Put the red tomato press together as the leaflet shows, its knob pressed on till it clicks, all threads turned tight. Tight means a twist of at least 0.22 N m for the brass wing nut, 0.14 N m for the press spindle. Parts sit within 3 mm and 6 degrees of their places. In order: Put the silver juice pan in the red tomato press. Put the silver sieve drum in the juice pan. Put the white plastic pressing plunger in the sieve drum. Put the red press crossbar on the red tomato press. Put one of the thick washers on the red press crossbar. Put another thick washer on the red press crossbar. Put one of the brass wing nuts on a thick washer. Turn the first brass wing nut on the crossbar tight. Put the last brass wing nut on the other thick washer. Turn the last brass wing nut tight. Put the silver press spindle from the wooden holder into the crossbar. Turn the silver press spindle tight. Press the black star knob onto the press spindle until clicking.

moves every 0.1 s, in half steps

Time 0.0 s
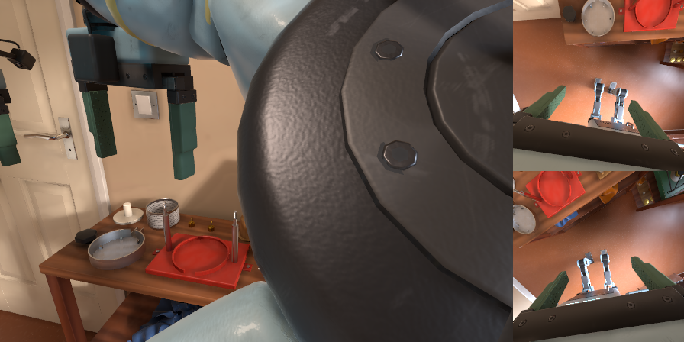C522 R471529317499600500588501453110e514510265 L399538346500600500589500454110e332520356

hold
B503502504
B512508514
B524516528
B535523541
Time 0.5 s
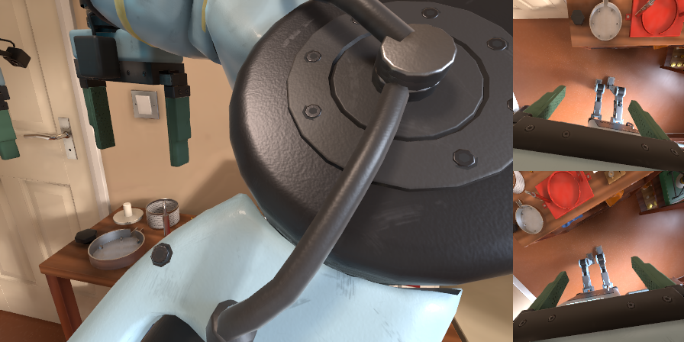C522 R466529329499600500591501458110e512510275 L392538353500600500591500459110e327520359

B543529551
B547534557
B549536560
B548534559
B544531554
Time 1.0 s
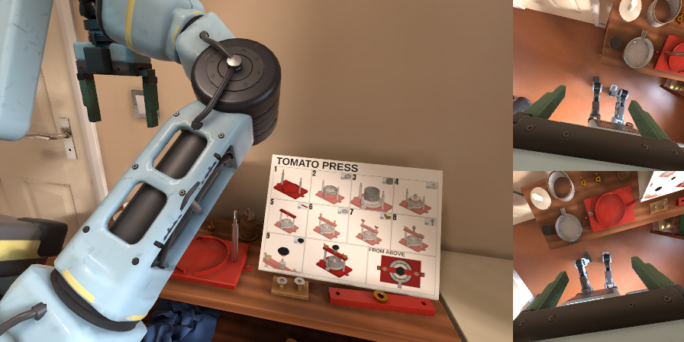C522 R438529373499600499598500478110e496510329 L361538382500600499598499479110e298520372

B538527546
B529520535
B518512522
B507504509
hold
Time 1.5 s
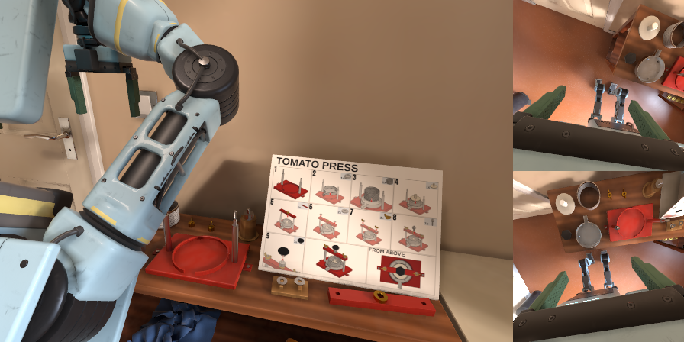C522 R424529390500600499599500487110e483510356 L346538391501600499599499489110e281520376

hold
hold
hold
hold
hold
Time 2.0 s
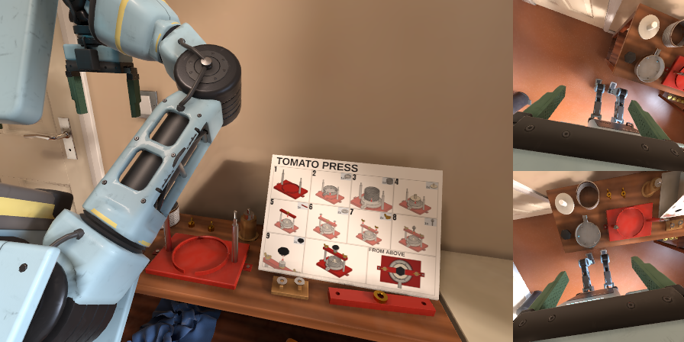C522 R425529389499600500599501487110e483510355 L347538391500600500599500488110e281520376

R500502500500502500500
R497512503500516500500
R493524508500536500490
R489538512500560500500
R487552515500578500487
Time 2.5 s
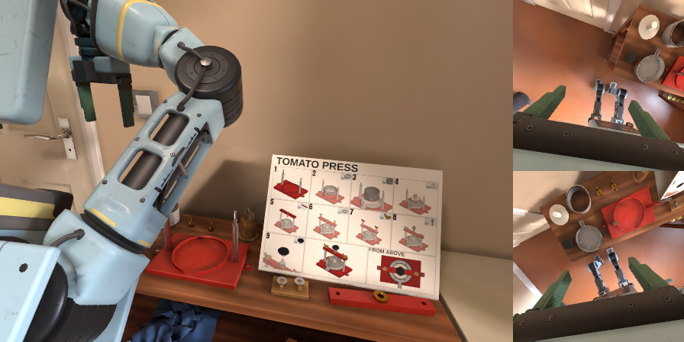C522 R423535391500600499589500455094e484510356 L347538391500600500599500488110e281520376

R487558518500586500500e505510507
R487558518500590500493e505520515
R486558517500592500500e503528524
R486560517500590500493e501524520
R484560518502590501500e500520516
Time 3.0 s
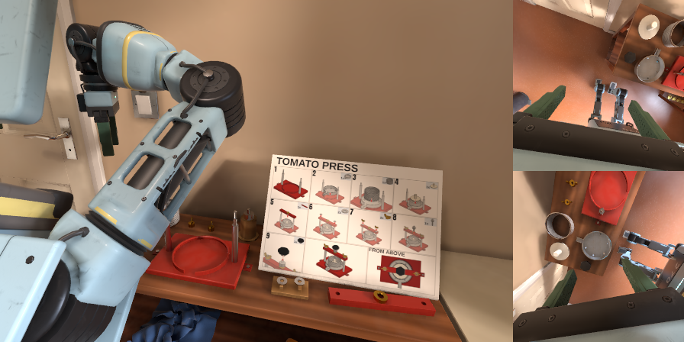C522 R419552396500600499526499403079e484515360 L347538391500600500599500488110e281520376

R486558517502590501493e500522518
R486558517500590500500e497524521
R484558518500590500494e494526522
R484560518500590500500e493520517
R486560517500592500496e496526520
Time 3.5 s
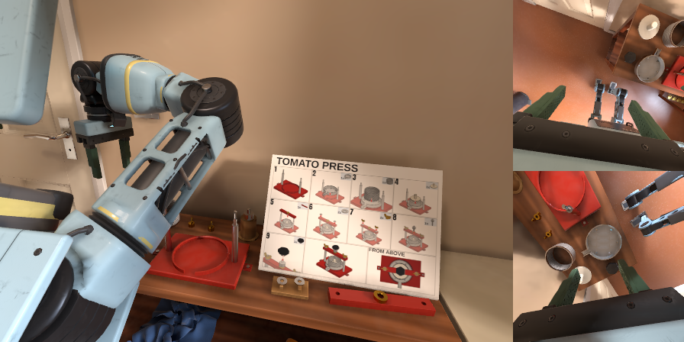C522 R415568401500600499445499417062e483521365 L347538391500600500599500488110e281520376

R487558518500592500500e494524519
R486560517500590500495
R486558517500588500500e490522518
R486558517500590500495e491526519
R487560518500590500500e488520516
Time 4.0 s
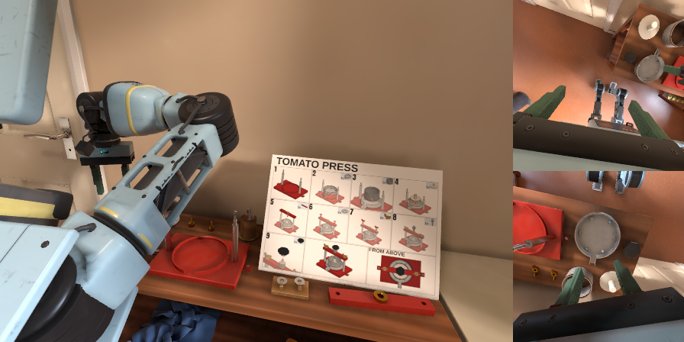C522 R411584405499600499401499487053e480528370 L347538391500600500599500488110e281520376

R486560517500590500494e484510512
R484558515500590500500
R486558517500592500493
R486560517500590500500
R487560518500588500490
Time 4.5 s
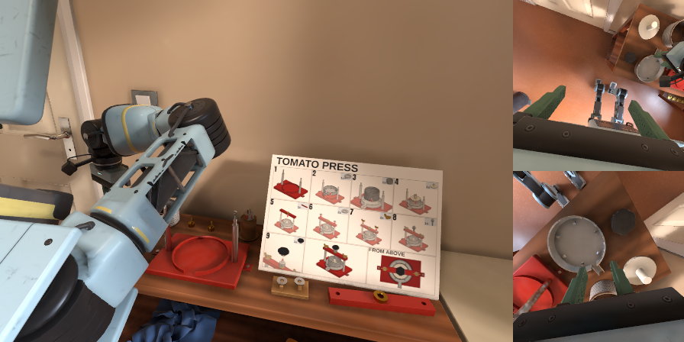C522 R407601409499600498424500565033e475531374 L347538391500600500599500488110e281520376

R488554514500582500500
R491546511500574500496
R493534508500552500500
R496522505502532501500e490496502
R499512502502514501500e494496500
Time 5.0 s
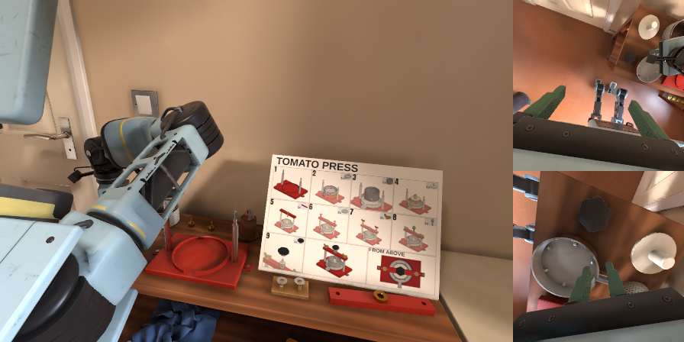C522 R406610412498600499465500594026e471533376 L347538391500600500599500488110e281520376

R500502500500504500500
hold
hold
R488492484500502500500
R479488469500506500500
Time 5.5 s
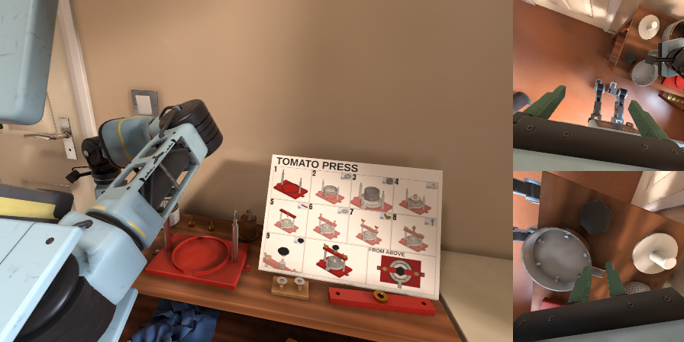C522 R404609409498600499467500594026e470532376 L347538391500600500599500488110e281520376

R479498469500506500500
R486510480500506500500
R494510489
hold
R500500500
hold
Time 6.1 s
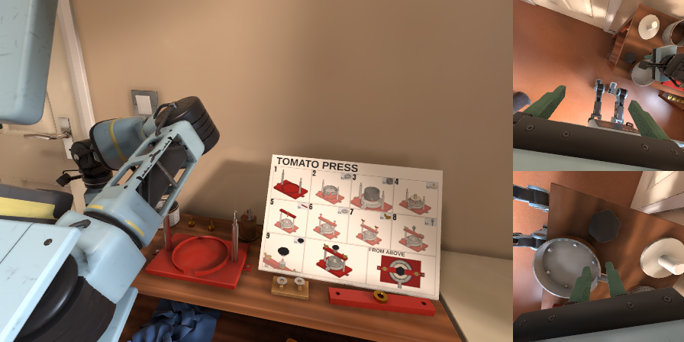C522 R401610406498600499470500596026e469531376 L347538391500600500599500488110e281520376

R500502500
R502512501501500498500
R503524503
R503534503
R502538501
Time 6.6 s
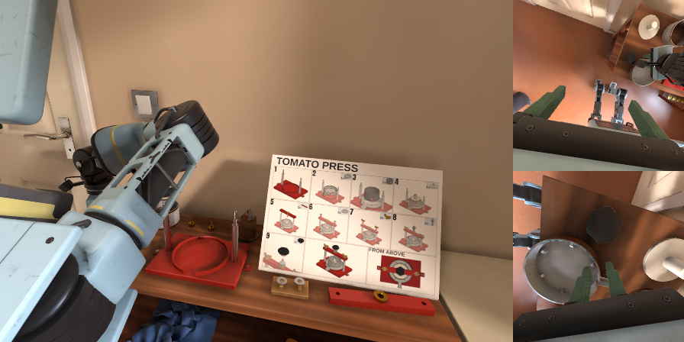C522 R402616406499600499470500596026e468533377 L347538391500600500599500488110e281520376

R500532500
R499520502
hold
hold
hold
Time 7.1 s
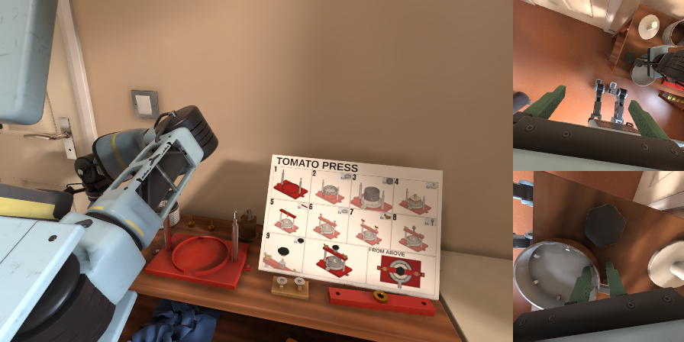C522 R402620406499600500470500596026e468535378 L347538391500600500599500488110e281520376

R500500500501500498474
hold
hold
hold
R502490501
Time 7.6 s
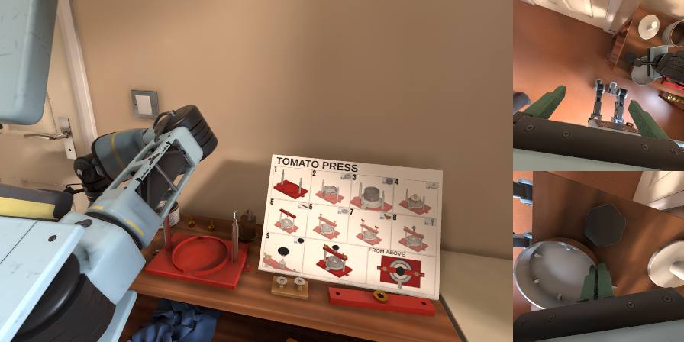C522 R402620406500600500470500595003e467535378 L347538391500600500599500488110e281520376

R500470500
R501442498500488500500
R504416498499464502500
R508400497499444502500
R512394495498434499500
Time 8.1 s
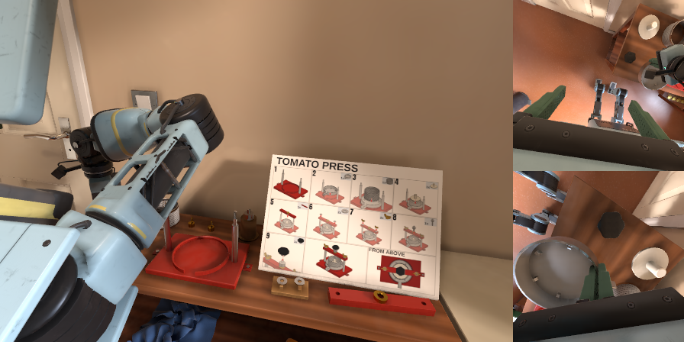C522 R403600406499600500443499582003e471529375 L347538391500600500599500488110e281520376

R519398493498432499500e521468476
R526402491500430500500e531484479
R539406486500428500500e544502483
R553414482498430499500
R567426479498428499500
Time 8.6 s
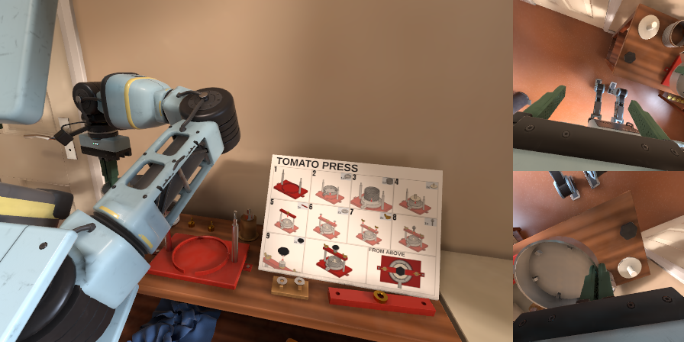C522 R413575402499600500404499529003e481526369 L347538391500600500599500488110e281520376

R578442472498428499500
R589458469498428499500
R594476468498430499500
R598492467500428497500
R598504467500428497500e573530447
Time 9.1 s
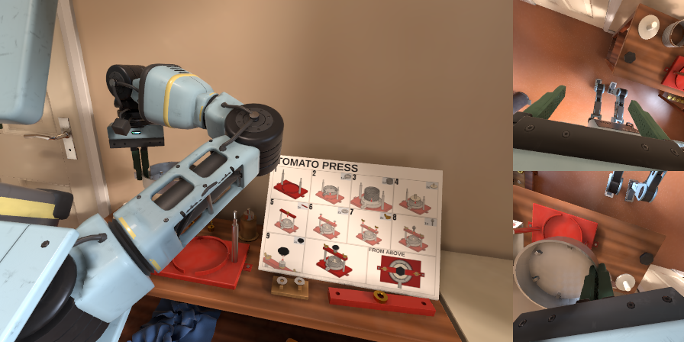C522 R438568394499600500407499463003e501531358 L347538391500600500599500488110e281520376

R596514467498430499500e570528439
R596524467498428499500e568534435
R590534470501428498500
R586544472501430498500
R579558473500430497500
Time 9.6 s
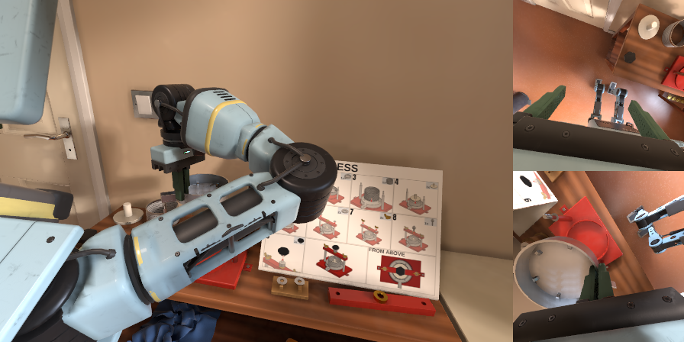C522 R463577385499600499450499413003e519542341 L347538391500600500599500488110e281520376

R568570477500428497500
R556582482501428498500
R543588487501430498500e525540450
R529590491501432498500
R515582495501438498500
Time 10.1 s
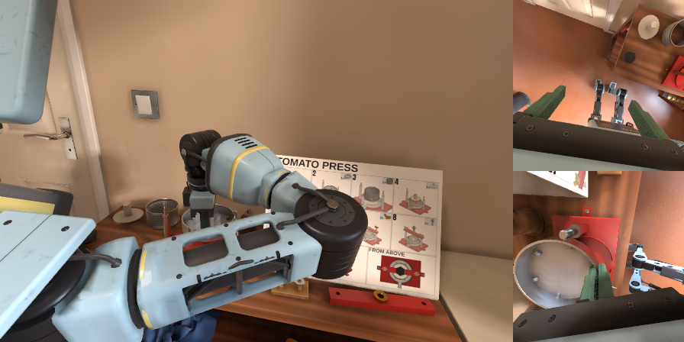C522 R475600381500600499513499401003e527555327 L347538391500600500599500488110e281520376

R508568497501452498500
R503548500503474500500
R500524500502490501500
R500508500
hold
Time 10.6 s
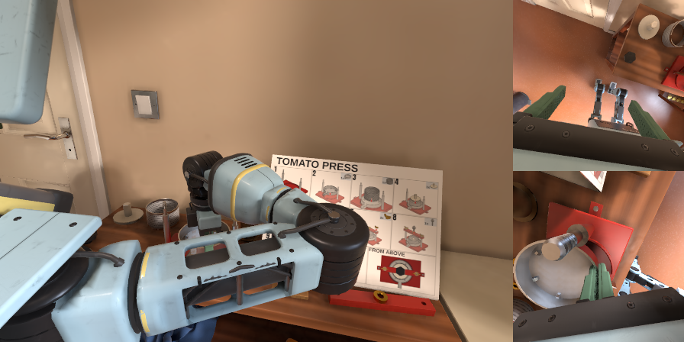C522 R475610381500600500531500405003e528560325 L347538391500600500599500488110e281520376

hold
hold
R495500488502500501500
R493502475503500503500
R491506471503500503500
R493510475502500504500
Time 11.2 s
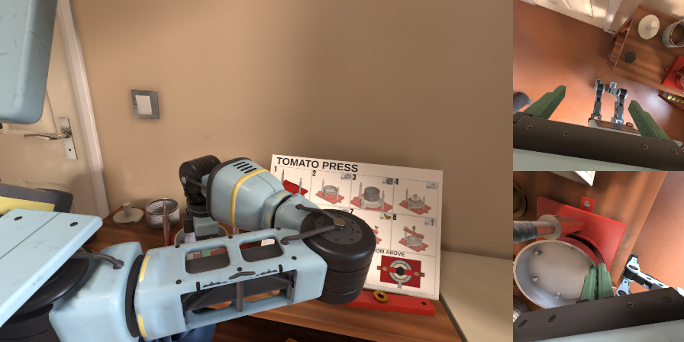C522 R474611376499600501531501405003e529560322 L347538391500600500599500488110e281520376

R496512486
R500512497
R500514500
R500514500
R498512499
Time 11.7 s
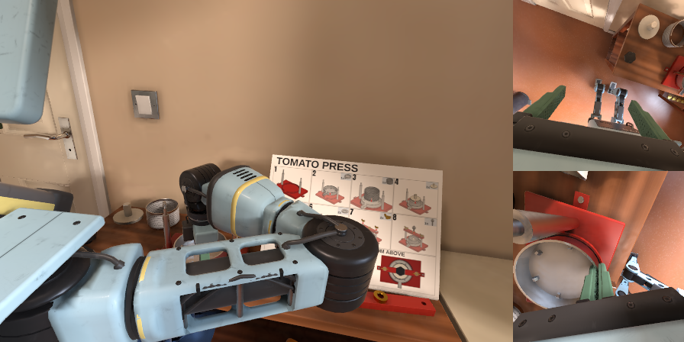C522 R474615375498600500531501405003e529562320 L347538391500600500599500488110e281520376

R499510502
R499506502
hold
hold
R499504502500500500513
hold
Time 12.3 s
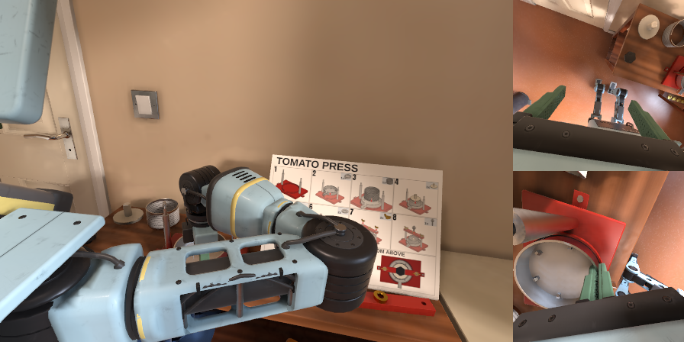C522 R474616375498600500531500405011e529562321 L347538391500600500599500488110e281520376

hold
hold
R501488498
R501466498
R496448505501496498509
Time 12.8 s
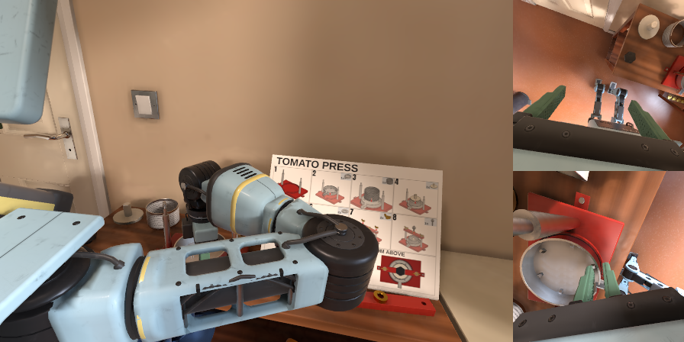C522 R474612375498600501531501405016e529561321 L347538391500600500599500488110e281520376

R488440516501492498500e493474526
R473446537500486500525e482470556
R452462564498478499500e470476588
R437480581500472497516e457482606
R432488587501472498500e449484604
